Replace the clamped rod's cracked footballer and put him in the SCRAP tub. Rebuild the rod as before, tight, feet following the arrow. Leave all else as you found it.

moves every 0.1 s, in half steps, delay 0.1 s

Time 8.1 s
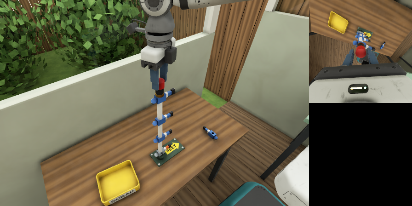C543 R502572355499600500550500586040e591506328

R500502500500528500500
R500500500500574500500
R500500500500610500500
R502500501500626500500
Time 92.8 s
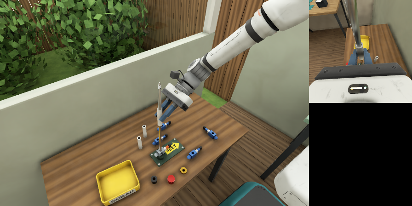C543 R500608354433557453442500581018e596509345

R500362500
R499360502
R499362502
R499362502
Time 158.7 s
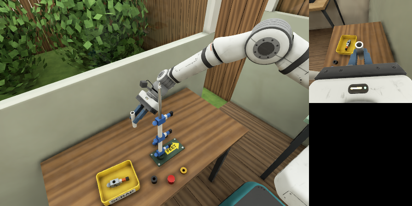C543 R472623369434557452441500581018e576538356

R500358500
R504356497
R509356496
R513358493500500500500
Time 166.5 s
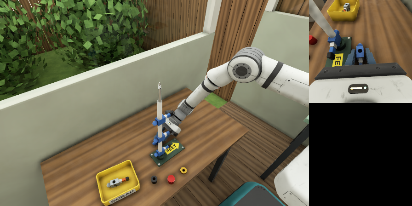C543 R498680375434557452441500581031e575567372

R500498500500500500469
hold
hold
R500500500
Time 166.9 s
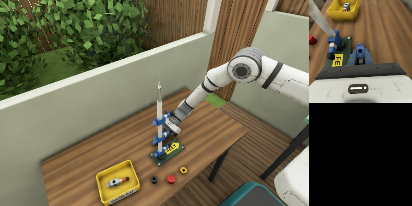C543 R498680375434557452441500581020e575567371

hold
hold
R500470500
R500438500
R504402502
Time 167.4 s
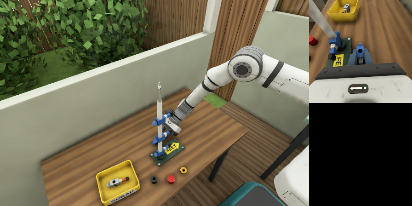C543 R498677375433557452442500581020e576566371

R508386502
R512368506
R518356509
R520350513
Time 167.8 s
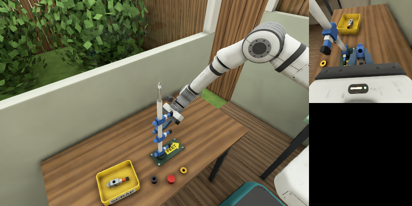C543 R500653376433557452442500581020e580547369

R519348512
R516350508
R511348505
R504348502
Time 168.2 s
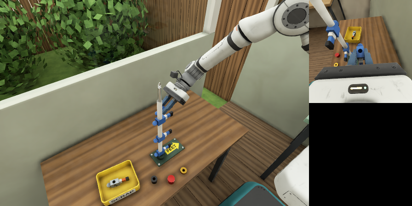C543 R503623378433557452442500581020e591526363

R498348499
R493350496
R490350493
R484350487
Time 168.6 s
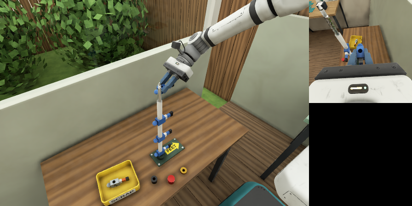C543 R503592378434557452442500581020e601511355

R481354479
R484374456
R491404430
R499444414
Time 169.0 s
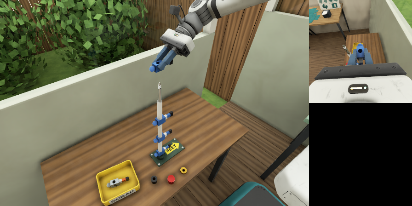C543 R500565372434557452441500581020e607502346

R505476415
R508498432
R506502454500500500500
R503502477
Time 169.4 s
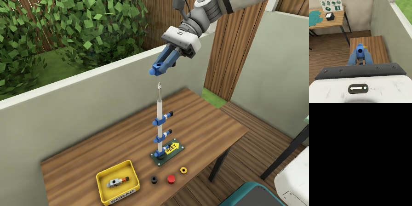C543 R501560355433557452442500581020e613495335

hold
hold
hold
R502520501
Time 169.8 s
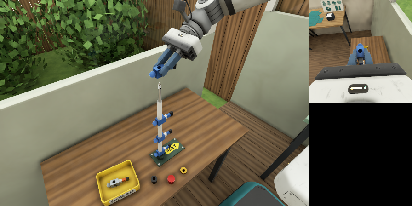C543 R501560354433557452442500581020e613495335

R502540501
R501554503
R499554502
R500564500
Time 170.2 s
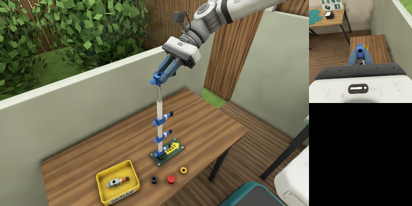C543 R501568355433557452442500581020e612496336

R501572498
R502570501
R502556501
R502540501
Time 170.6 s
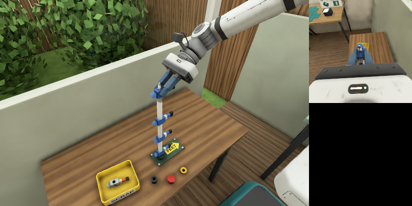C543 R501581354433557452441500581020e607499339

R502530501
R502516501
R502506501
hold
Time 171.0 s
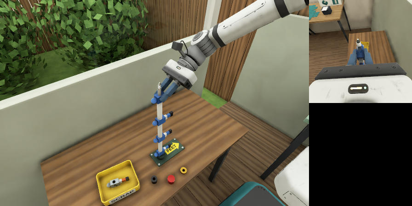C543 R501586354433557452442500581020e605501340

hold
R502506501501500498516
hold
hold
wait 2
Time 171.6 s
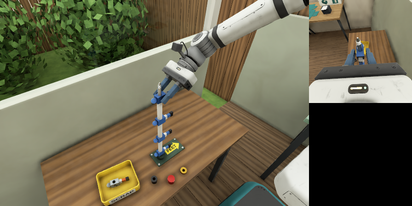C543 R501587355434558452442500581036e605501340

hold
R512494508500500500521
R533486524
R555482537
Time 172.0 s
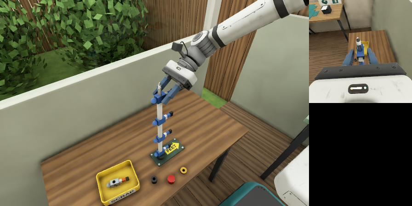C543 R502587356434558452442500581049e607500341

R570488543
R576516532503500495500
R574560513509500487500
R569602493515500479500
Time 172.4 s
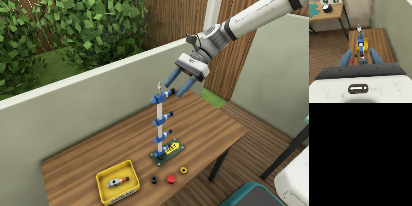C543 R514586363434558453442500581057e612498342

R564628481522500471500
R558640474525500464500
R550644467527500460500
R539646464531500457500
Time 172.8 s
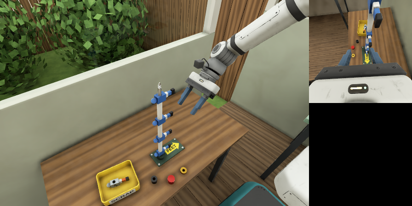C543 R527609360446575462442500581057e611498342

R528646458532500456500
R515640454531500457500
R502634452529500461500
R492624451527500465500
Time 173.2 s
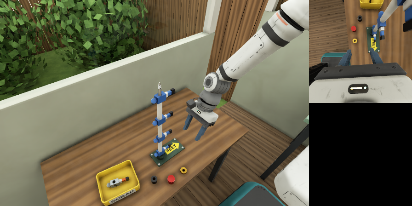C543 R533642350475595482442500581057e591510337

R485616450523500469500
R481602454519500476500
R482588461514500482500
R484566469511500488500
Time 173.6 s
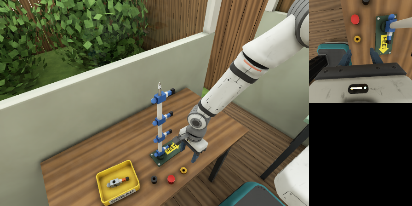C543 R530665340495600496442500581057e574525330

R490544477506500492500
R494524486
R498512495
R498504499500500500500
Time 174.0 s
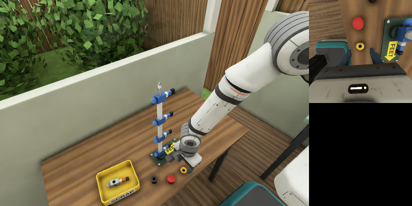C543 R528673336500600500442500581057e569531327

R500502500
hold
hold
hold
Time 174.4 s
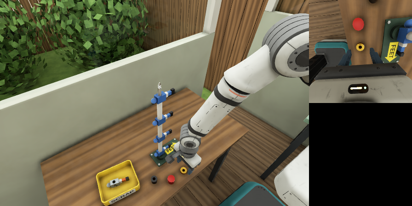C543 R528674336500600500441500581057e569531327

R501520498
R501542498500500500483
R499550497
R498538499
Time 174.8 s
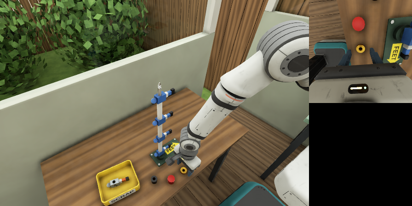C543 R528680336500600500442500581050e566536327

R498518499
hold
R500500500
R502500501500502500460
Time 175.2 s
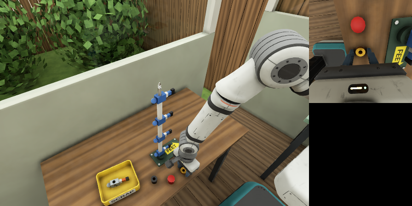C543 R528683336500600500442500581040e565538328

hold
hold
hold
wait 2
R501474498
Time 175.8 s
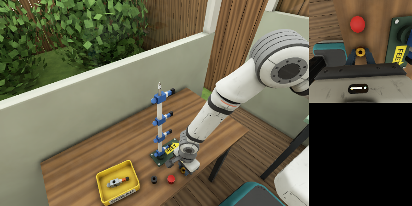C543 R528683336500600500442500582029e565539328

R501444498
R500412500
R500396500
R497378501
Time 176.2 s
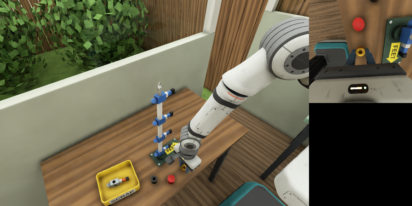C543 R528673336499600500442500582029e569531327

R497368501
R496362503
R498360504
R495360504
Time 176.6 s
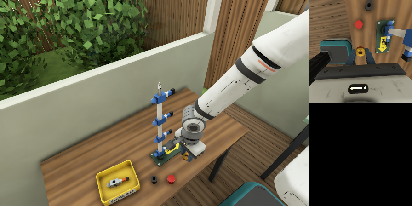C543 R528648336499600500442500582029e582514324

R494360504
R491360504
R490360506
R489360508
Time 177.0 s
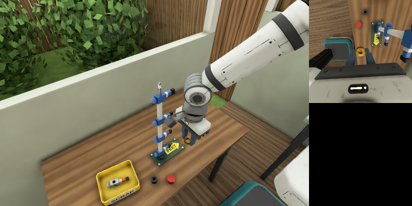C543 R527619337499600500442500582029e597501321

R488360510
R486360509
R485362512
R475368518
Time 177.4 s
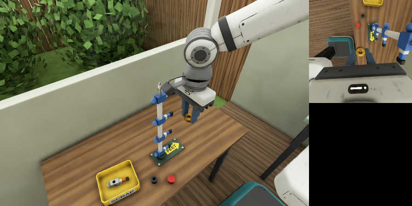C543 R524591339499600500442500582029e608494319

R460378529
R440408541
R427440550
R426472552
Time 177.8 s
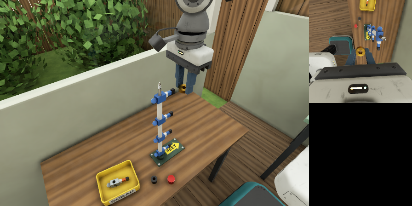C543 R515565345500600500442500581029e603497322

R435492548
R450502535
R465504525
R482502513
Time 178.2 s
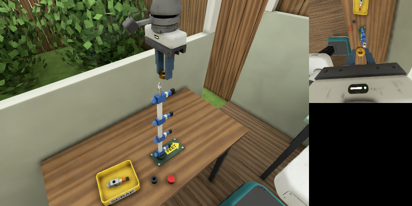C543 R504562353500600500442500581029e594504326

hold
hold
hold
R498516499
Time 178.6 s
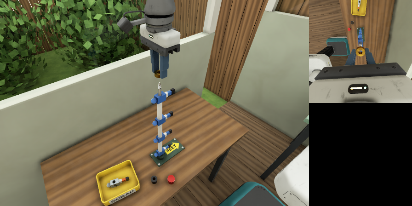C543 R502563355500600500442500581029e591506328

R498534499
R498544499
R501542498
R503540499
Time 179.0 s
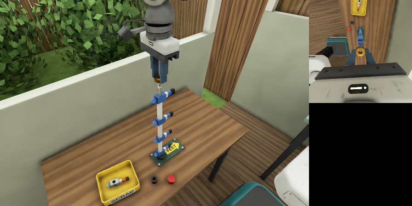C543 R502569355500600500442500581029e591506328

R500538500
R500538500
R500538500
R500538500
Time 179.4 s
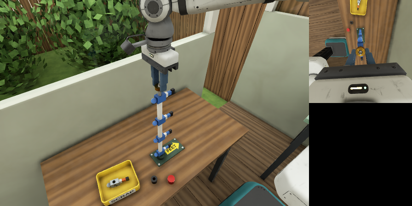C543 R502576355500600500442500582029e591507328

R500530500
R500518500
hold
hold
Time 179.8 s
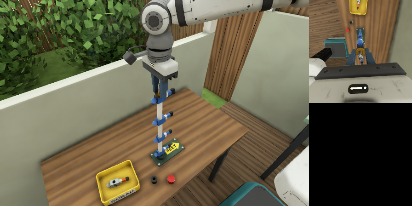C543 R502582355500600500442500581029e590507328

R500504500501500498516
hold
hold
hold
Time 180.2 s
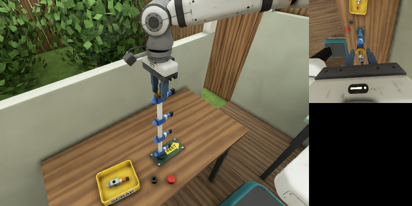C543 R502583355500600500442500581041e590508328

R501492498500500500510
R500470500
R500442500
R500420500
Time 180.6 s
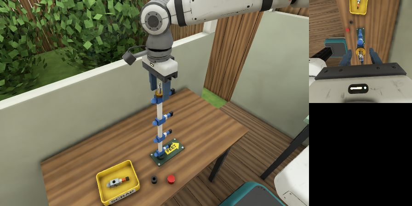C543 R502581355500600500442500581055e590507328

R499416497
R495440488
R491476478
R483524460
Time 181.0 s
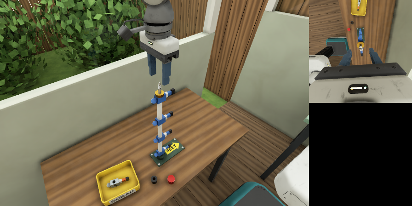C543 R502566354500600500442500581055e591506327

R476564445
R471598433
R471618429
R474630433
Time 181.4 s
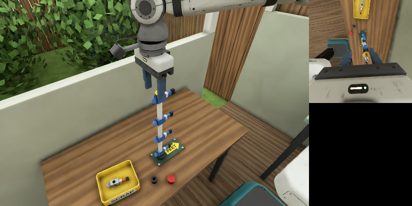C543 R497576344500600500442500581055e588509323

R479636440
R484638452
R489642461
R495644470
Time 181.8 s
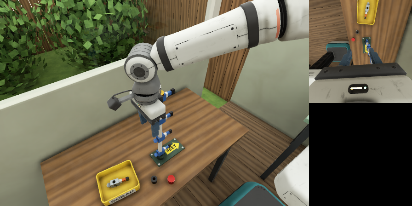C543 R493603332501600500442500582055e580515319

R499646479
R505646487
R506648492
R507642495
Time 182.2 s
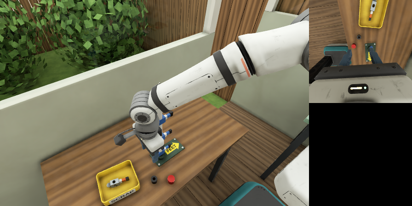C543 R492633327501600500442500582055e571526318

R507632495
R507610495
R505590496
R503562499
